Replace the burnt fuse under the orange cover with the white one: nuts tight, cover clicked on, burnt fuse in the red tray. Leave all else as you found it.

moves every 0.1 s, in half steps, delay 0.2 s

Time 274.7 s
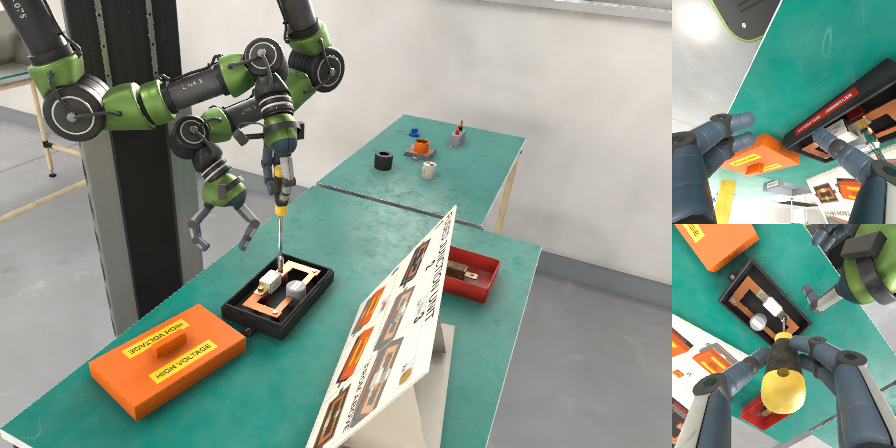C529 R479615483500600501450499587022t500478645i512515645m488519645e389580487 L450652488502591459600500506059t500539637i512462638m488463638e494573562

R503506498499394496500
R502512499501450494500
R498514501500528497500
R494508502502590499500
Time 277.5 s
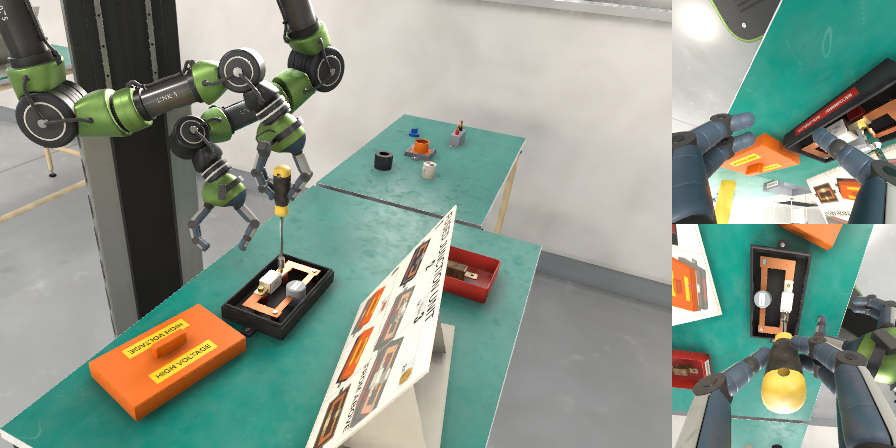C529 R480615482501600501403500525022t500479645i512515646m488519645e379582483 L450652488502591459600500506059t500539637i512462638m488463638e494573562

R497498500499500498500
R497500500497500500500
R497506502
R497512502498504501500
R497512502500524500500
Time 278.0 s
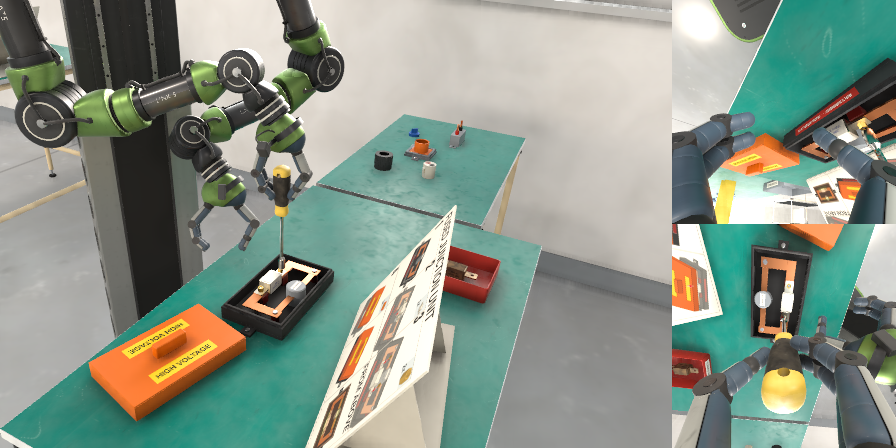C529 R480615482501600501403501525022t500479645i512515646m488519645e379582483 L450652488502591459600500506059t500539637i512462638m488463638e494573562

R496506501500548500500
R494506502500568500500
R494504502500572500500
R496504501500556500500
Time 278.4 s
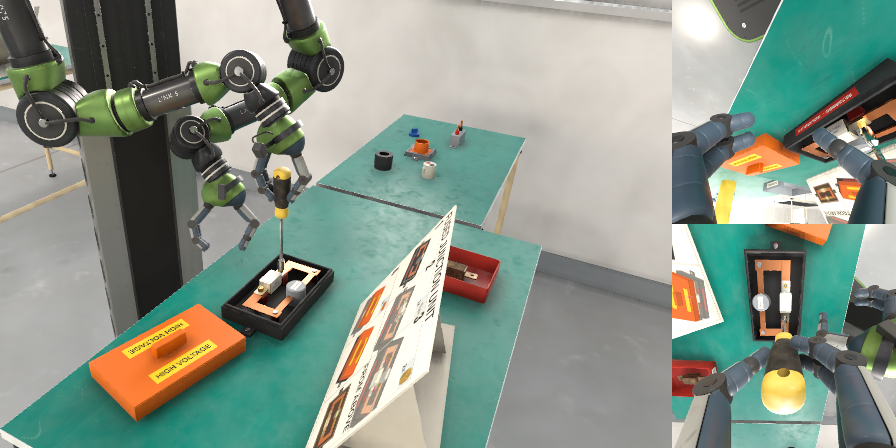C529 R480616482501600500408501539022t500479645i512515645m488519645e380582484 L450652488502591459600500506059t500539637i512462638m488463638e494573562

hold
hold
hold
hold
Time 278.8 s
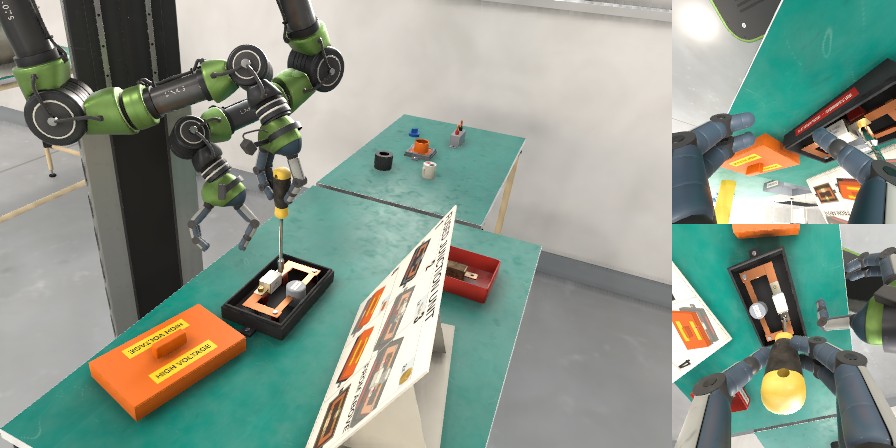C529 R480616482501600500423501564022t500479645i512515645m488519645e382581485 L450652488502591459600500506059t500539637i512462638m488463638e494573562

hold
R497504502500526500500
R497504502500550500500
R497504502500570500500
R497504502500572500500
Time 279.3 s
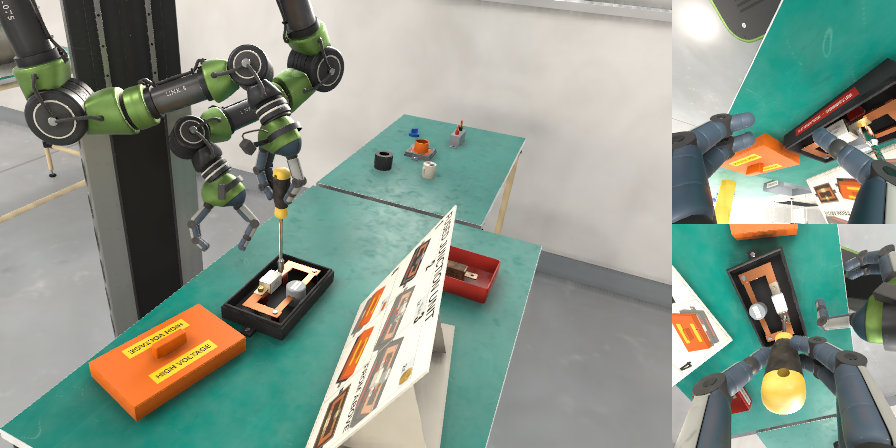C529 R480616482501600500425501567022t500479645i512515645m488519645e383581485 L450652488502591459600500506059t500539637i512462638m488463638e494573562

R496504501498554501500
R498500501
R497498500498512501500
hold
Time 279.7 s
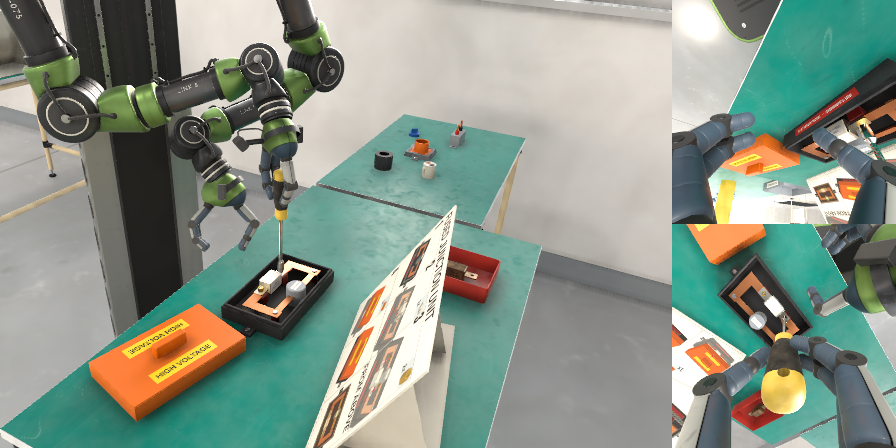C529 R480617483501600500455500589022t500479645i512515646m488519645e387580486 L450652488502591459600500506059t500539637i512462638m488463638e494573562

hold
hold
R498498501499524498500
R497498502499548498500
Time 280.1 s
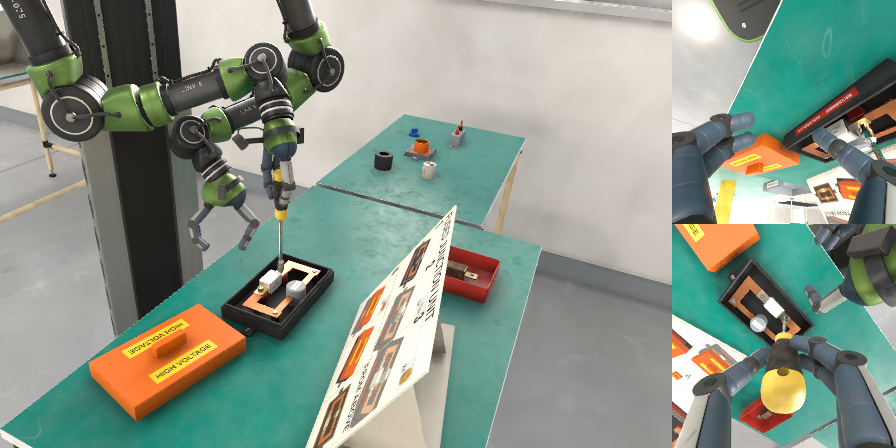C529 R479617482501600500459500591022t500479645i512515646m488519645e388580487 L450652488502591459600500506059t500539637i512462638m488463638e494573562

R497498502499566498500
R497498502500568500500
R497498502500552500500
hold
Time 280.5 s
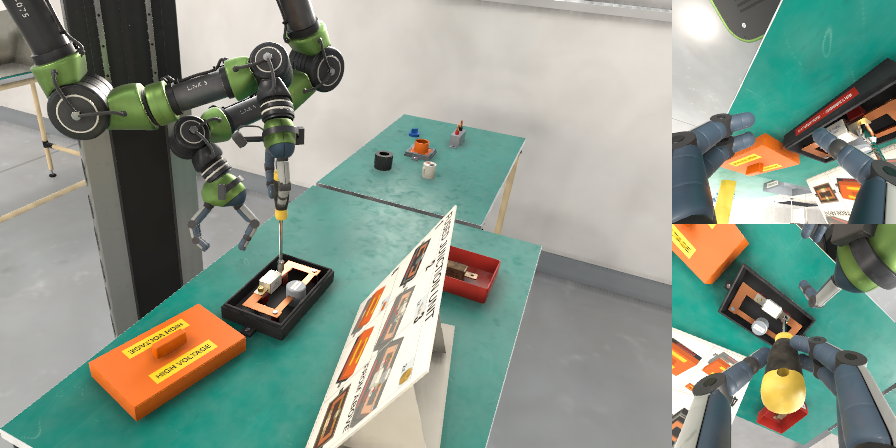C529 R479617483501600500479501598022t500479645i512515646m488519645e391579487 L450652488502591459600500506059t500539637i512462638m488463638e494573562

R497498500
hold
hold
R497490500500492500500
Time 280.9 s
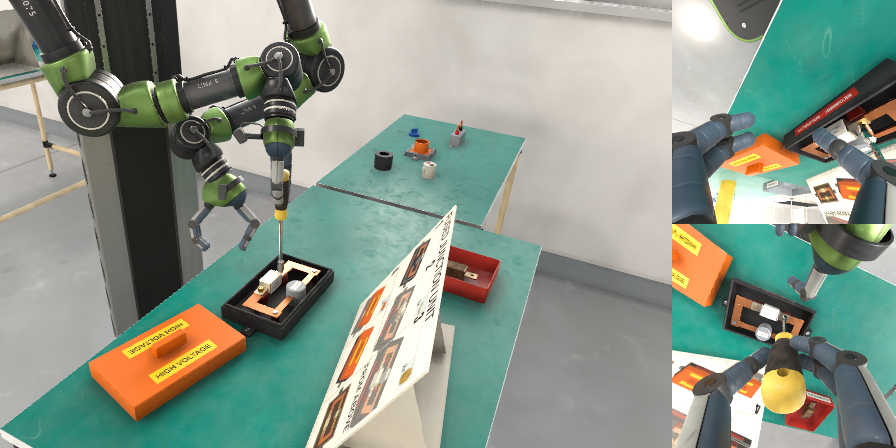C529 R479617483501600499501501600022t500479645i512515646m488520645e395578488 L450652488502591459600500506059t500539637i512462638m488463638e494573562

R497484500500478500500
R497484500500440500500
R499488498500400500500
R498496497500372500500
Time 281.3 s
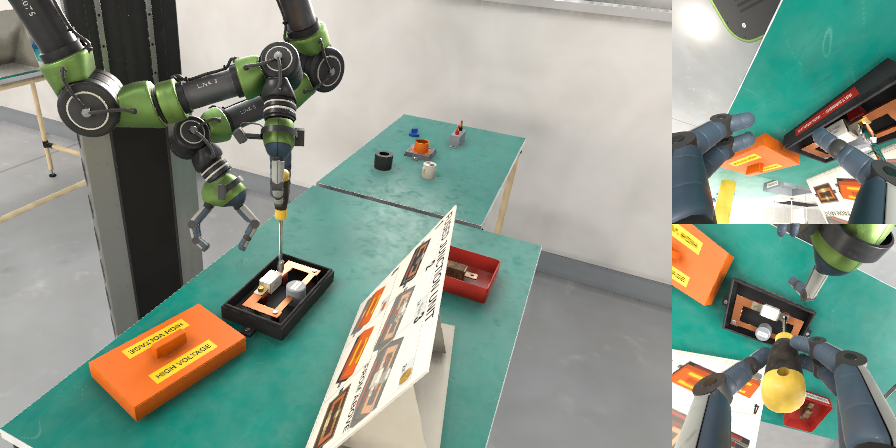C529 R479616483501600500497500600022t500479645i512515646m488520645e395578488 L450652488502591459600500506059t500539637i512462638m488463638e494573562

R498498497499358498500
R499498498499354498500
R502498499499360496500
R503496498499400496500
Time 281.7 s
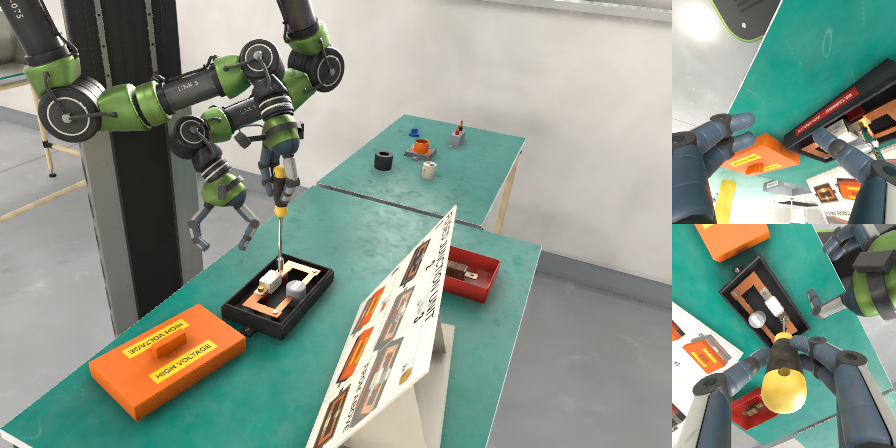C529 R480615482499600501438499579022t500479645i512515646m488520645e386581486 L450652488502591459600500506059t500539637i512462638m488463638e494573562

R502496499499444496500
hold
R498500501502494499500
hold
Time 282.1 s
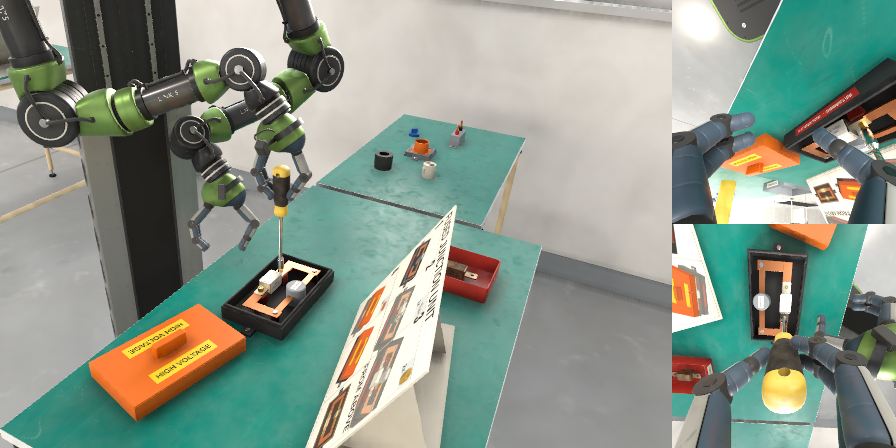C529 R480615482500600500404500527022t500479645i512515646m488520645e380582484 L450652488502591459600500506059t500539637i512462638m488463638e494573562

hold
hold
R496498501502500499500
R496498501503500500500
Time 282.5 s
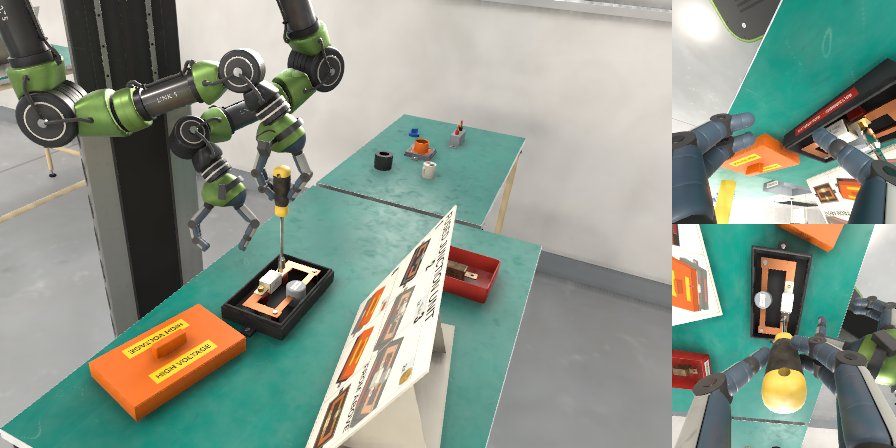C529 R480615482501600500403501524022t500479645i512515646m488520645e379582484 L450652488502591459600500506059t500539637i512462638m488463638e494573562

R497504500
R498512501501502502500
R498512501500512500500
R497506502500524500500
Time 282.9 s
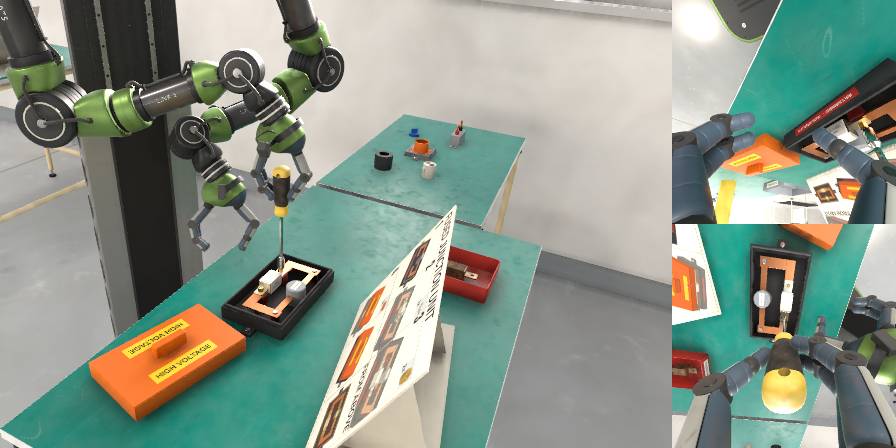C529 R480615482500600502403500524022t500479645i512515646m488520645e379582483 L450652488502591459600500506059t500539637i512462638m488463638e494573562

R496504501500534500500
R496504501500538500500
R496504501500540500500
R496504501500540500500
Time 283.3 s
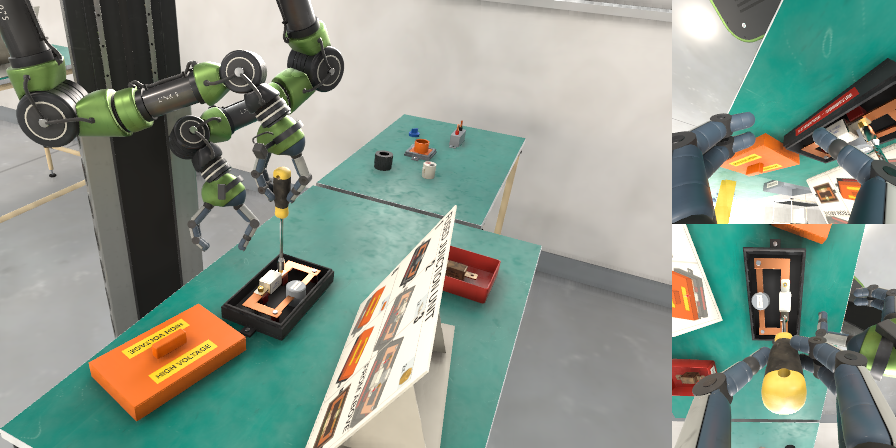C529 R480616482501600502407500537022t500479645i512515646m488520645e380582484 L450652488502591459600500506059t500539637i512462638m488463638e494573562

R496504501500540500500
R496504501500538500500
R496504501500528500500
hold
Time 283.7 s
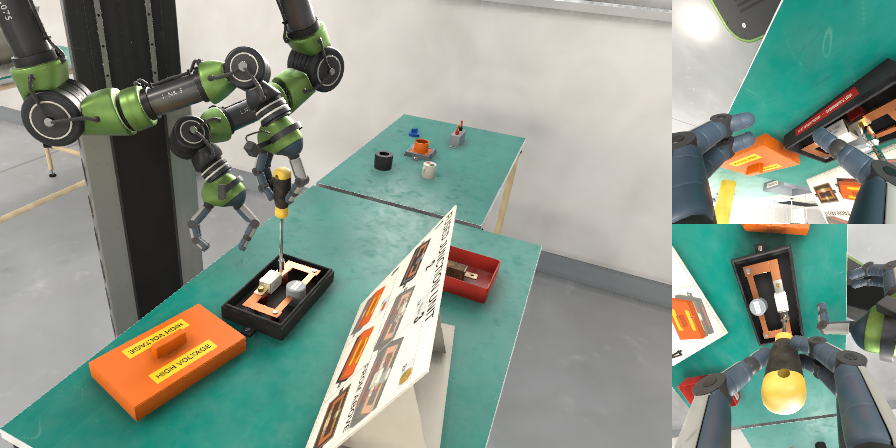C529 R480616482501600502418500557022t500479645i512515646m488520645e381582484 L450652488502591459600500506059t500539637i512462638m488463638e494573562

hold
hold
hold
R496504501500526500500
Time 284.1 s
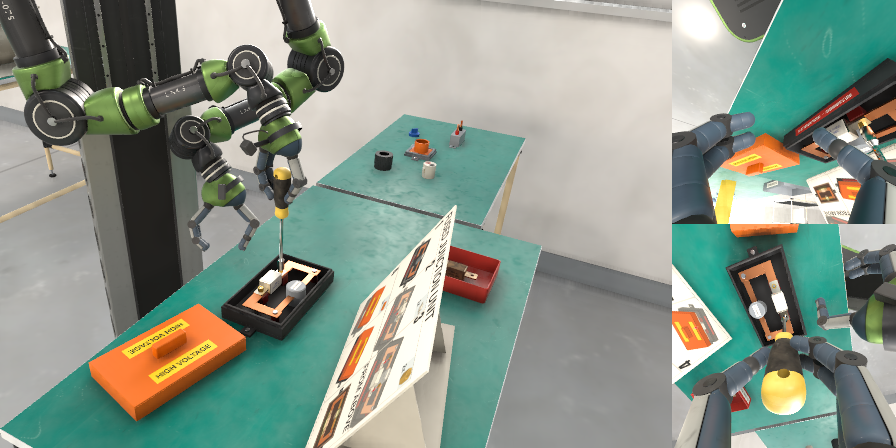C529 R480616482502600502423500564022t500479645i512515646m488519645e382581485 L450652488502591459600500506059t500539637i512462638m488463638e494573562

R494504502500552500500
R495504504500570500500
R495504504498574501500
R497504502498554501500
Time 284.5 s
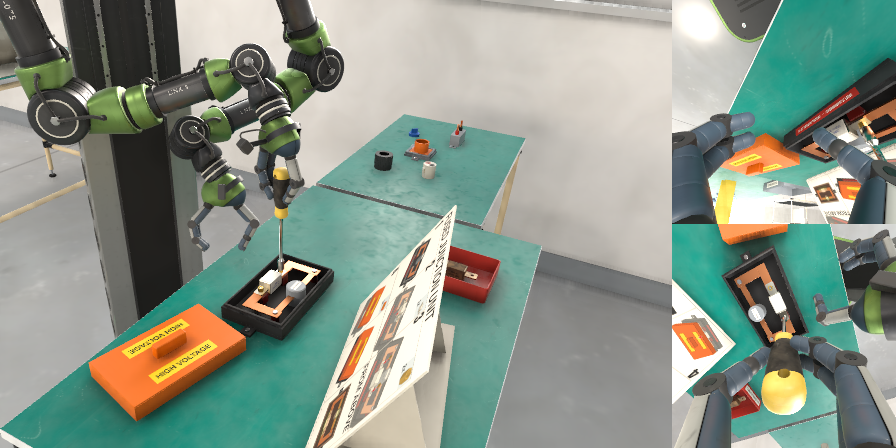C529 R480616482502600502435500576022t500479645i512515646m488520645e383581485 L450652488502591459600500506059t500539637i512462638m488463638e494573562

hold
R497504500500512500500
R496504501
hold
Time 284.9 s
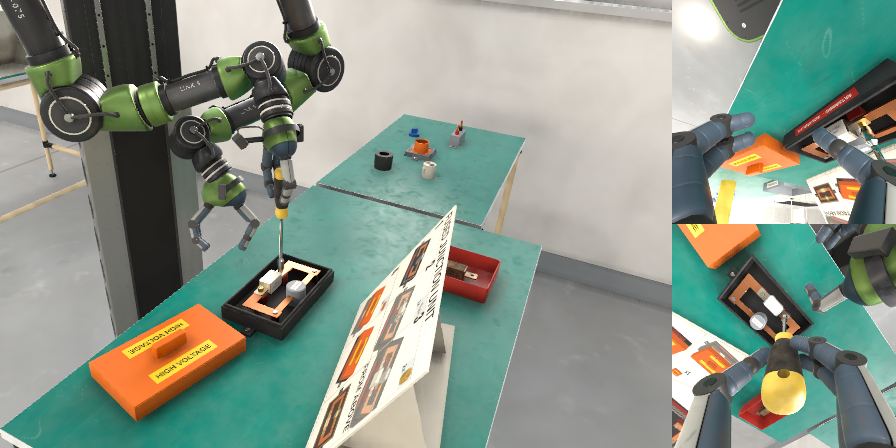C529 R480616483502600501458500591022t500479645i512515646m488520645e388580486 L450652488502591459600500506059t500539637i512462638m488463638e494573562

hold
R497504502500524500500
R497504502500548500500
R497504502500566500500
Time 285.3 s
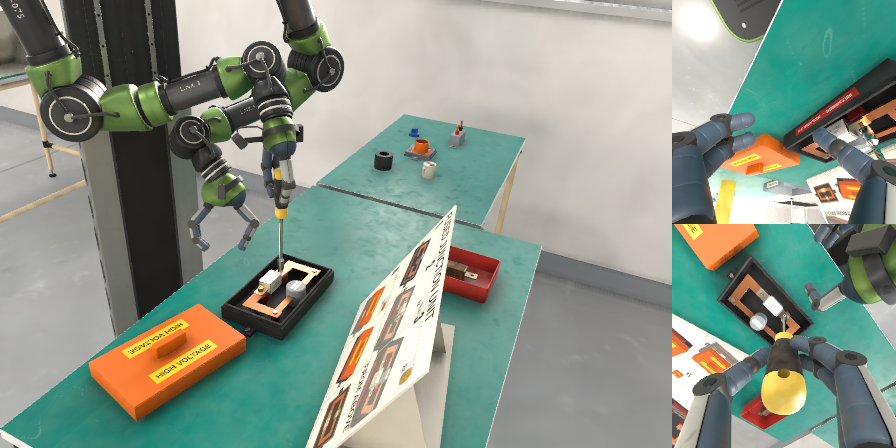C529 R480616482502600501460500592022t500479645i512515646m488520645e388580486 L450652488502591459600500506059t500539637i512462638m488463638e494573562

R497504502500568500500
R497502502498552501500
hold
hold
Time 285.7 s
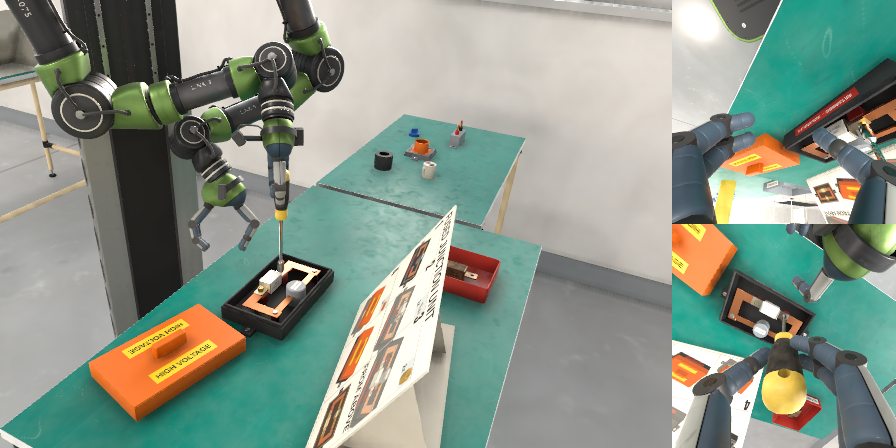C529 R480617483503600500493500600022t500479645i512515646m488520645e392579487 L450652488502591459600500506059t500539637i512462638m488463638e494573562

hold
R497498500
hold
R497494500500496500500
